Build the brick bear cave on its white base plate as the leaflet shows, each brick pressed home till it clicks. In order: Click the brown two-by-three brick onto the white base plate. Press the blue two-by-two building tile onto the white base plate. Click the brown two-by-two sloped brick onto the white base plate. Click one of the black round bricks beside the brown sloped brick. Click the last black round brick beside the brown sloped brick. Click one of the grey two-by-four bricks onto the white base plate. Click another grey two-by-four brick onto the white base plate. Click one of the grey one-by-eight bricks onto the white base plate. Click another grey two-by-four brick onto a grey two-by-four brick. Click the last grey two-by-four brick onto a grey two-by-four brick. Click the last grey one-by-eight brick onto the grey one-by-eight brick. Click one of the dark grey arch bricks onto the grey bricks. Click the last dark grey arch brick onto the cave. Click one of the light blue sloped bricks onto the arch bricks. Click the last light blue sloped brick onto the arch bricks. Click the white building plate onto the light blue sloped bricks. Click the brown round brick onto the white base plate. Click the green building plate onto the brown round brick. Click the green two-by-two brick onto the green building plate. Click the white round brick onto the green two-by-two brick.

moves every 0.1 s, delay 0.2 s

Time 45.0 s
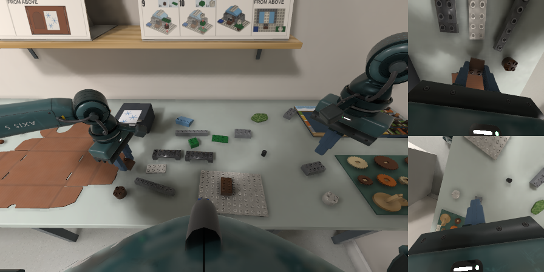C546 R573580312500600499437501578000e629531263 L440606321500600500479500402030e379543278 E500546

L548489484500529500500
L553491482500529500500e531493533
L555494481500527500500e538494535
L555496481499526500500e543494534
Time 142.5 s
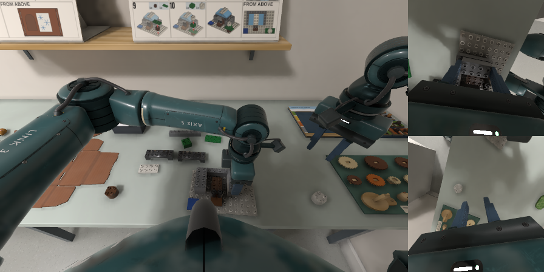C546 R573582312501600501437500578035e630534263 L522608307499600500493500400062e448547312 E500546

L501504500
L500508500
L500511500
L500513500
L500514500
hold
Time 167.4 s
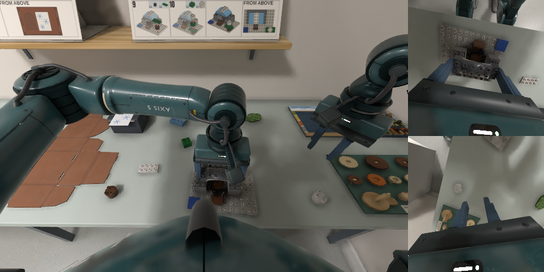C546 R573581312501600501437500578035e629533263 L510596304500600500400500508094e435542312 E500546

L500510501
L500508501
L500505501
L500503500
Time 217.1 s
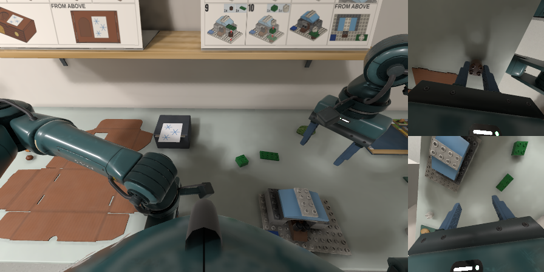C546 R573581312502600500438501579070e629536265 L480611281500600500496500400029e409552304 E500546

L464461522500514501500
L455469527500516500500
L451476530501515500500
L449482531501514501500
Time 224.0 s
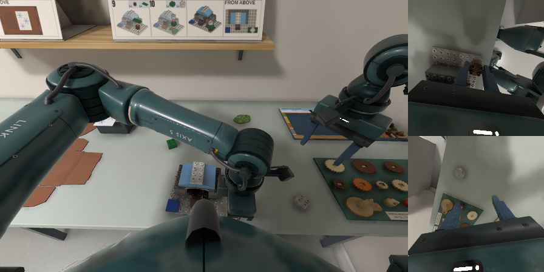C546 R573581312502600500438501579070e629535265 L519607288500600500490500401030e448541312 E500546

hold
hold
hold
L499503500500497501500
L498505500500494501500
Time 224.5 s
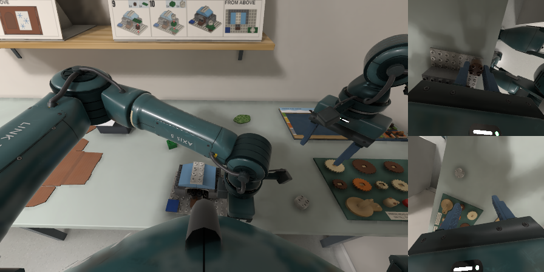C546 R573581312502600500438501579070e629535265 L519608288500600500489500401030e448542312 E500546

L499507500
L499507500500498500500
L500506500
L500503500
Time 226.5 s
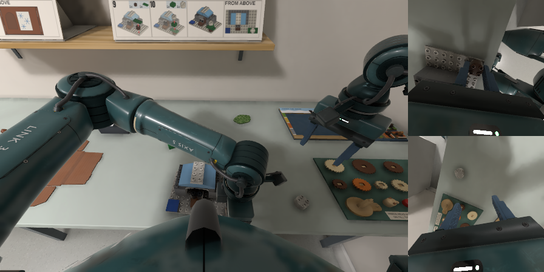C546 R573581312502600501438501579070e629535265 L518613288499600500496500400030e449544313 E500546

L500503500500500500508
hold
hold
L500498500
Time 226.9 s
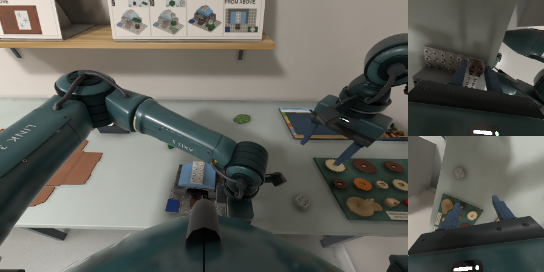C546 R573581312502600500438501579070e629535265 L518613288499600501496500400038e449543312 E500546

L500492500
L500483501
L499470503500498500500
L498459506500494500539
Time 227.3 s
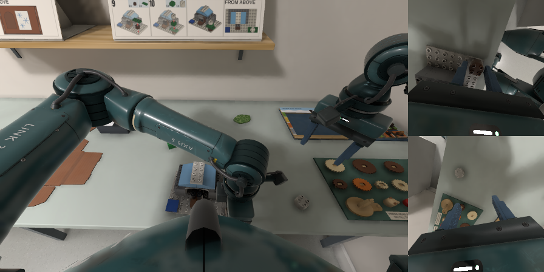C546 R573581312502600500438501579070e629535265 L518611288499600500496500400038e449543312 E500546

L495456516500485500500
L491461528500477500500
L487472540500472500500
L484484547500470500500
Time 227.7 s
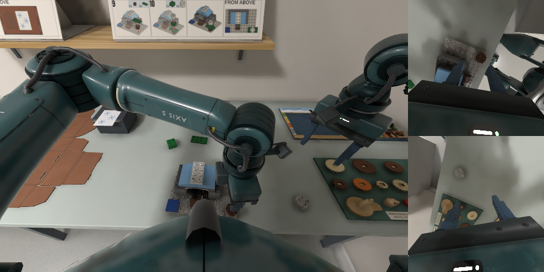C546 R573581312502600500438501579070e629535265 L517594293500600501511501401057e445535312 E500546

L482496551500471500500
L481504553500473501500
L481511553500474501500
L482515553500474500500
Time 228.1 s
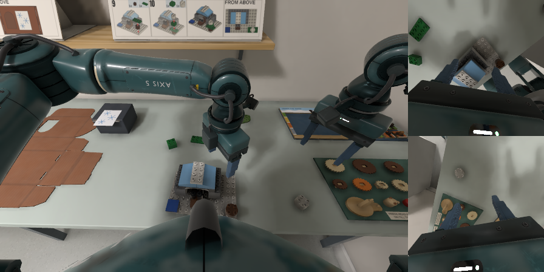C546 R573581312502600500438501579070e629535265 L510588313500600500551500414077e435531311 E500546

L482518552500474500500
L482520551501474500500
L484522547501473500500
L485522543501473500500
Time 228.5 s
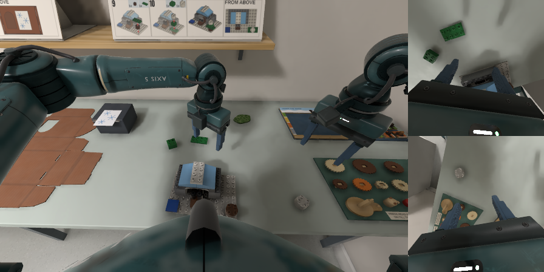C546 R573581312502600500438501579070e629535265 L502594335500600499580500440077e431535311 E500546

L488519534501477501500
L492516525501481500500
L496512516500487500500
L497509509500493500500
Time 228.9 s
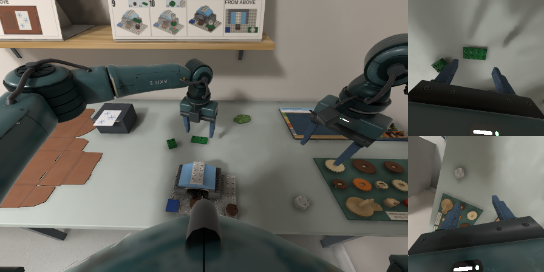C546 R573581312502600500438501579070e629535265 L496603352500600500596500473077e433540312 E500546

L499505504
hold
hold
hold
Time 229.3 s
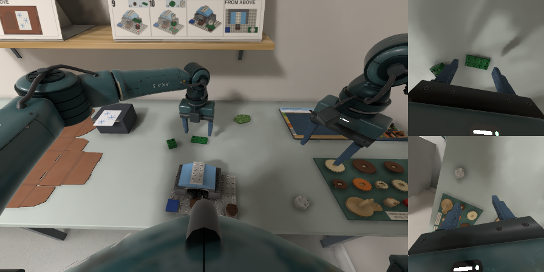C546 R573581312502600500438501579070e629535265 L495606356500600500599500483077e434543312 E500546

hold
L501503499
L502507498
L502511497
L502514497
L501515498
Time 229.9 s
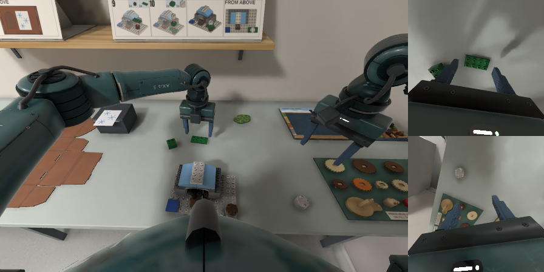C546 R573581312502600500438501579070e629535265 L496607355500600500598500482077e435543312 E500546

L501513499
L500508500
L500505500
hold
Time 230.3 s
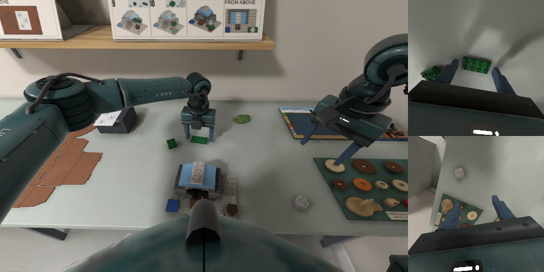C546 R573581312502600500438501579070e629535265 L496613355500600500598500483077e435546312 E500546

L500501500
hold
hold
L500500500501499500460
L500500500501499500460
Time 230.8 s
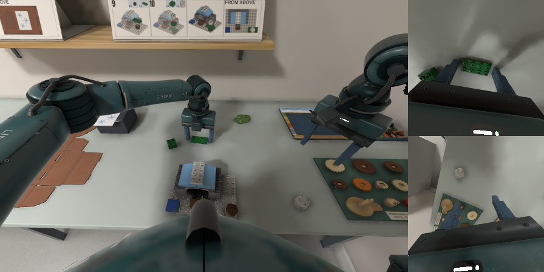C546 R573581312502600500438501579070e629535265 L496614355500600500598500483077e435547312 E500546

L500500500500500500460
L500500500500501500460
L500500500500500500490
L500500500500500500490
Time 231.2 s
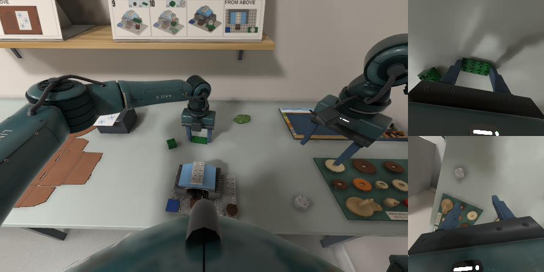C546 R573581312502600500438501579070e629535265 L496614355500600500599500483063e435547312 E500546

L500500500500500500490
hold
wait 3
L500493498
L501485494e496487500
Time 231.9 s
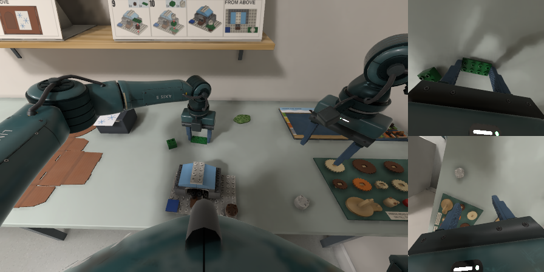C546 R573581312502600500438501579070e629535265 L496614355500600501599500483062e435547312 E500546

L503476481
L505469467499499500500
L509465456499498500500
L513464452
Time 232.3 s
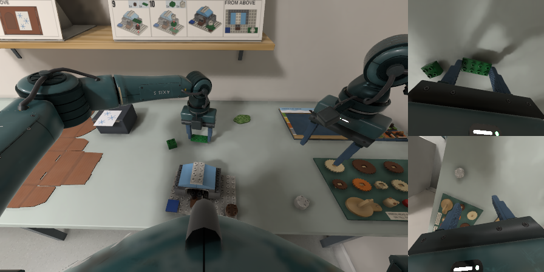C546 R573581312502600500438501579070e629535264 L497609351500600501599500483062e433543312 E500546

L517467448499498500500
L518470447
L520474445499498500500
L522479444
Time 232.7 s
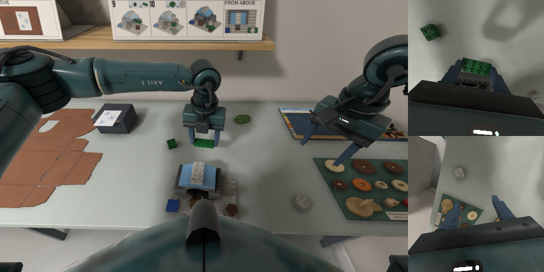C546 R573581312502600500438501579070e629535265 L502595331500600501599500485062e429534311 E500546

L524487442499498500500
L524497443
L522514449499498499500
L518529458499498499500e527509502
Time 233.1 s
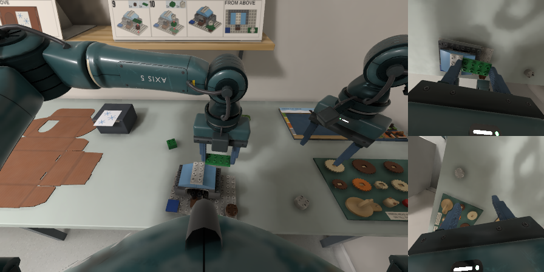C546 R573581312502600500438501579070e629535265 L510586307499600501599501488062e436527311 E500546

L512537472e521514502
L506535485
L502526494
L501516499
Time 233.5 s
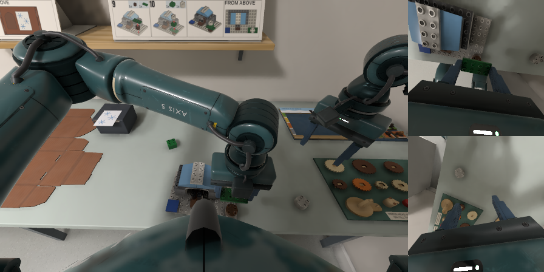C546 R573581312502600500438501579070e629535265 L518596289500600500600500490062e447530312 E500546

L500508500
hold
hold
L500500501
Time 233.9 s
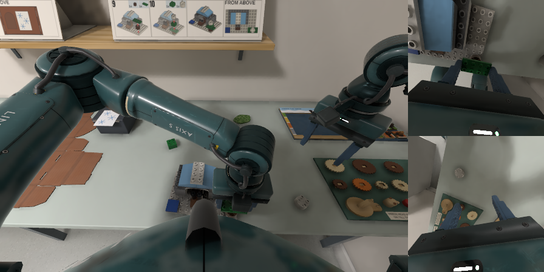C546 R573581312502600500438501579070e629535265 L519604288500600500600500490062e449534312 E500546

hold
hold
hold
L499503500500499501500
L499506499
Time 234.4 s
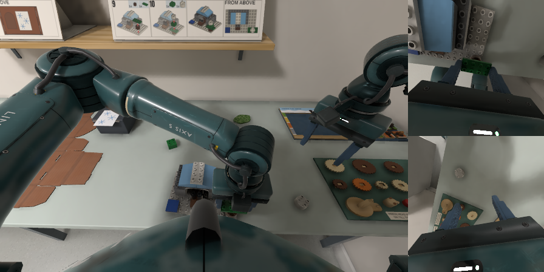C546 R573581312502600500438501579070e629535265 L519604288500600500600500490062e449534312 E500546

L499508499500500501500
L500508500501500501500
L500507500
L500504500
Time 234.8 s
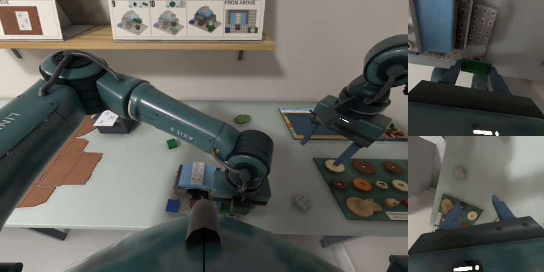C546 R573581312502600500438501579070e629535265 L518607288499600500600501491062e450535312 E500546

L500502500
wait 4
L500501500
L500500500
L500500499
hold
hold
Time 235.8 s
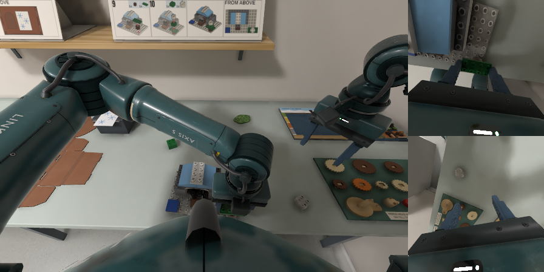C546 R573581312502600500438501579070e629535265 L518608288498600501600502491062e450536312 E500546

hold
L500502500
L500503500
L499506499
L499508499
L499509499
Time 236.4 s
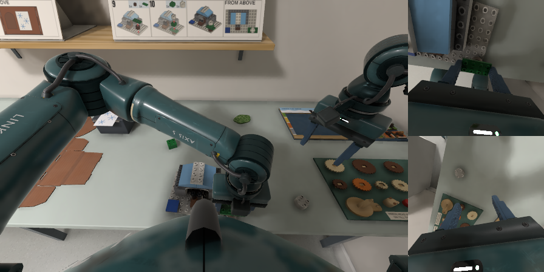C546 R573581312502600500438501579070e629535265 L518608288498600501600502491062e450536312 E500546

L500509499
hold
hold
hold
L499506499
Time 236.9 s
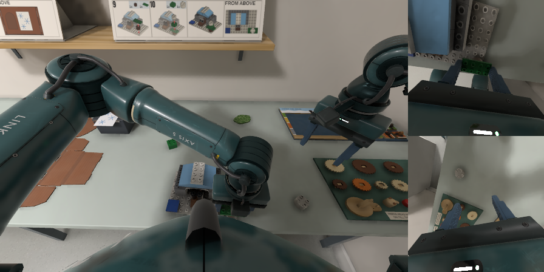C546 R573581312502600501438501579070e629535265 L518609288499600501600502491062e451537312 E500546

L499504499499500500510
L499504499499500500508
L500502500
hold
L500498500
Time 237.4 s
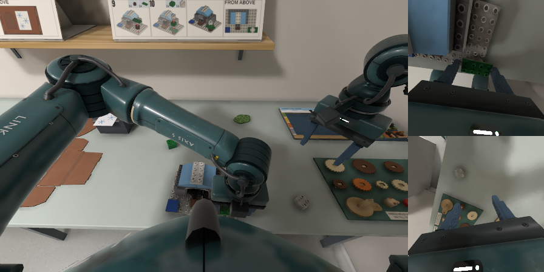C546 R573581312502600500438501579070e629535264 L518610287499600501600502491070e450537312 E500546

L500492500
L500482501500500500475
L498467504500502500500
L495455508500506500500
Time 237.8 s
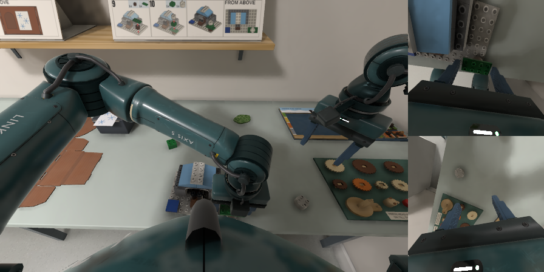C546 R573581312502600500438501579070e629535265 L518608287499600500600501491066e450537312 E500546

L488451516500512500500
L481454525500517501500
L474461534500519501500
L469469539499520500500
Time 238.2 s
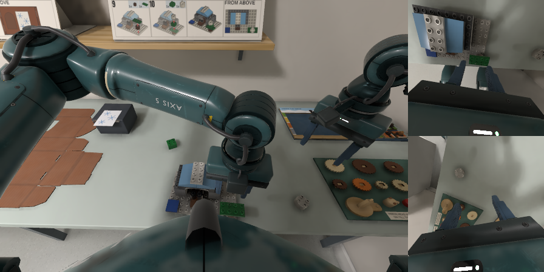C546 R573581312502600500438501579070e629535265 L514589292499600501598501479045e444528311 E500546

L466478543499520500500
L464486545500519500500
L463494546501519500500
L463501546500519501500
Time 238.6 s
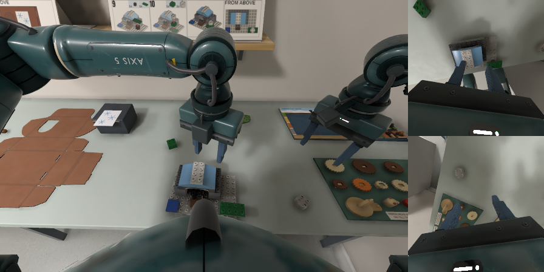C546 R573581312502600500438501579070e629535265 L501576309499600500587501451045e428524309 E500546

L463508546500520501500
L464515546500520500500
L466523543500520500500
L469530539501520500500
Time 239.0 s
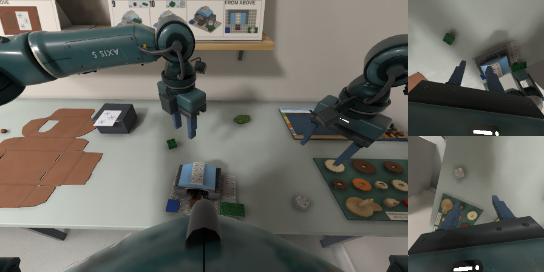C546 R573581312502600500438501579070e629535265 L485577329499600499570500429045e416528306 E500546

L474538532501519500500
L479544526500517500500
L486542517500512500500
L492536509501507501500
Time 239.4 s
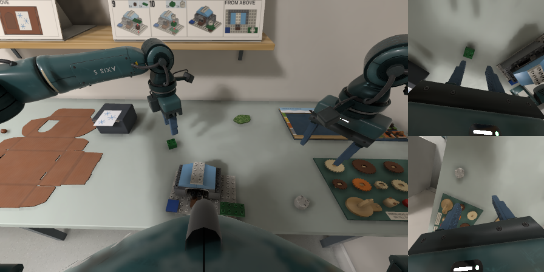C546 R573581312502600500438501579070e629535265 L473591344499600499548500412045e410537305 E500546

L497525503
L500516501
L501507500
hold
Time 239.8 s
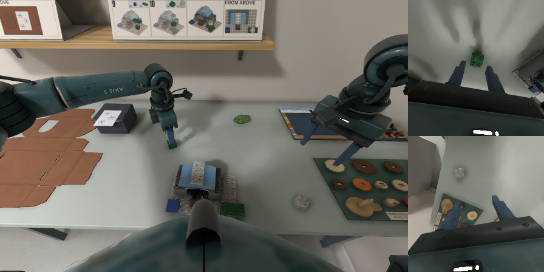C546 R573581312502600500438501579070e629535265 L470605348499600500540500408045e409544305 E500546

hold
hold
L500500500
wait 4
L499500500
hold
hold
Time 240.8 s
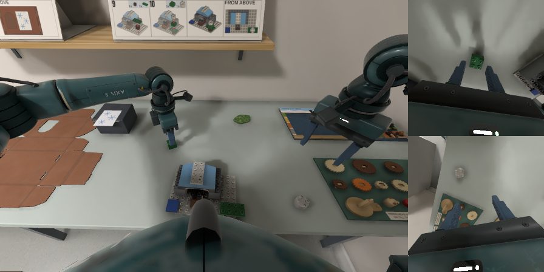C546 R573581312502600500438501579070e629535265 L470606348499600500540501408045e410545305 E500546

hold
L500505500500501499500
L501510500
L500514500
L501515500500500499500
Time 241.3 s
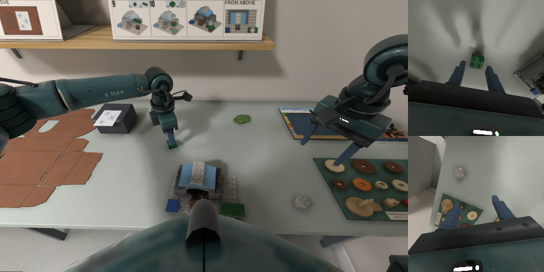C546 R573581312502600500438501579070e629535265 L470607348499600500540500408045e409545305 E500546

L500513499
L500508499
hold
hold
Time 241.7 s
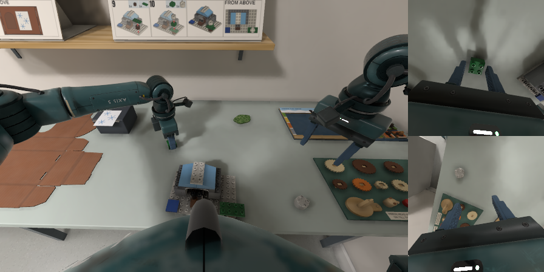C546 R573581312502600500438501579070e629535265 L470612348500600500539500408045e409548304 E500546

hold
L500500500500500500460
L500500500500500500460
L500500500500500500460
L500500500500500500465
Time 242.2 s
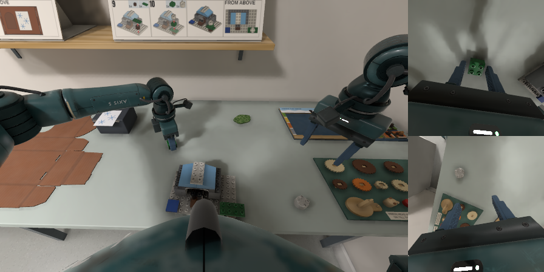C546 R573581312502600500438501579070e629535265 L470613348500600500539500408044e409549304 E500546

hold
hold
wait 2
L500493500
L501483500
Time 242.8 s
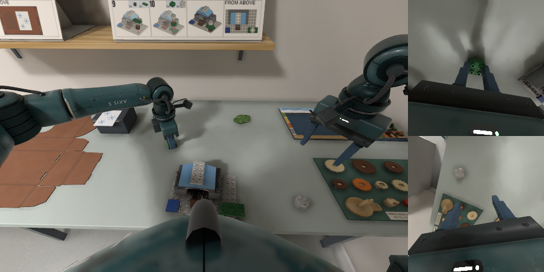C546 R573581312502600500438501579070e629535265 L470613348500600500539500408030e409549304 E500546

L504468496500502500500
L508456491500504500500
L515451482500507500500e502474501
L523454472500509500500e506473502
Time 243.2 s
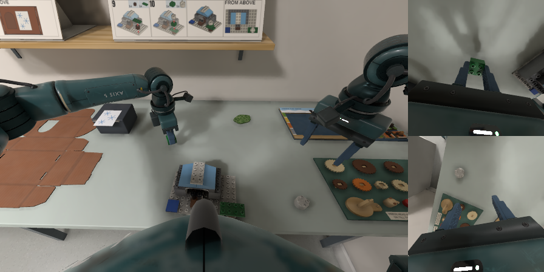C546 R573581312502600500438501579070e629535264 L471604347501600500538500407031e409545304 E500546

L530462464499509500500e509480503
L534470459499509500500e514486505
L536478455500510500500e518486506
L538485452500510500500
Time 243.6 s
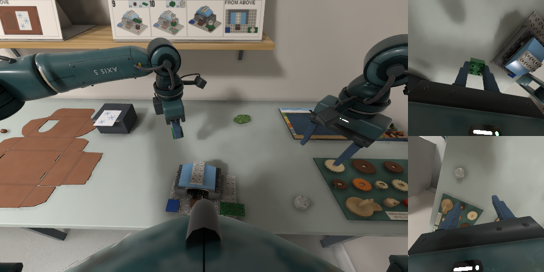C546 R573581312502600500438501579070e629535265 L481585334500600500526500403030e411535305 E500546

L539492452499509500500
L539499452499509500500
L539507452499510499500
L538514453500510499500
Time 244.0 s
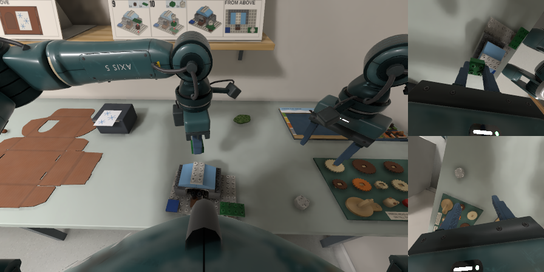C546 R573581312502600500438501579070e629535265 L498580314499600500512500401030e421530308 E500546

L534524456500510499500
L529531462499510500500
L521534473499508500500
L513532484500505499500
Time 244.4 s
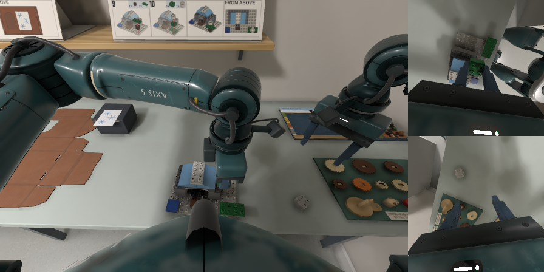C546 R573581312502600500438501579070e629535265 L513588294500600500497500400030e438532312 E500546

L506525492
L502516497
L500507500
L500502500
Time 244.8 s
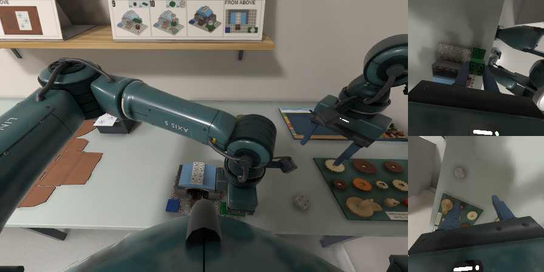C546 R573581312502600500438501579070e629535265 L518600288500600500490500400030e447539312 E500546

hold
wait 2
L500503499500500501500
L501505498
L501507499
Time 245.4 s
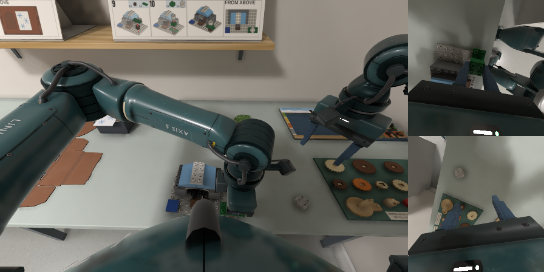C546 R573581312502600500438501579070e629535265 L518601288500600500491500400030e447540312 E500546

L501508500
L500507500
L500504499501500501500
L500502500
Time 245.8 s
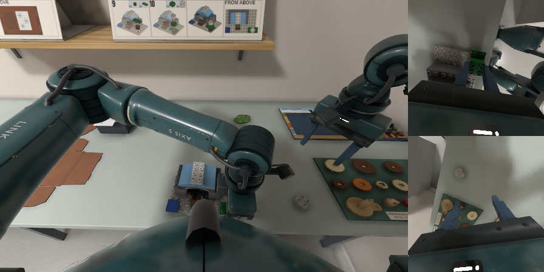C546 R573581312502600500438501579070e629535265 L518605288499600500491500400030e448541312 E500546

L500501500
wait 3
L500503500
L500504500
L500507500
L500509500
